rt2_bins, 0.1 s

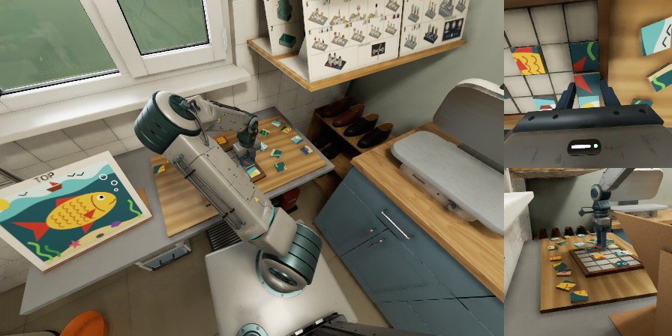R 506 -44 892, 1 0 -100, 20 -98 1, 47. Camera -6 125 1538, 57 -21 -79, -35 -94 0

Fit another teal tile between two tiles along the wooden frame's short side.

0 128 128 128 128 128 128 169
